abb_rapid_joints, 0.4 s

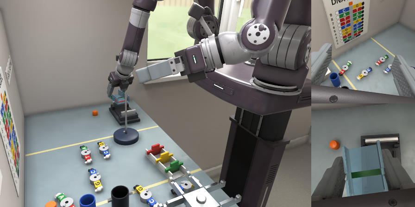R joints 13 8 78 78 -90 30 -28, 365 -373 132, 11 -54 -84, -98 -19 -1, 57. L joints 24 -14 44 128 -71 -57 -166, 410 147 385, 73 -55 -40, -64 -75 -13, 94. Torso joints 866. Base. Camera 601 608 537, -37 -83 -42, -92 39 4
T_ROB_R: MoveAbsJ [13.0,8.3,78.2,78.5,-90.3,29.8,-27.8], vmax, fine, tool0;
T_ROB_R: g_MoveTo 57.4;
T_ROB_L: MoveAbsJ [23.6,-14.4,44.4,128.2,-71.4,-57.4,-165.8], vmax, fine, tool0;
T_ROB_L: g_MoveTo 94.0;
Set_torso [865.8];
Set_base [0.0,0.0,0.0];

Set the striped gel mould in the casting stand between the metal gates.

T_ROB_R: MoveAbsJ [12.0,10.3,85.1,73.9,-92.0,34.3,-17.8], vmax, fine, tool0;
T_ROB_R: g_MoveTo 49.2;
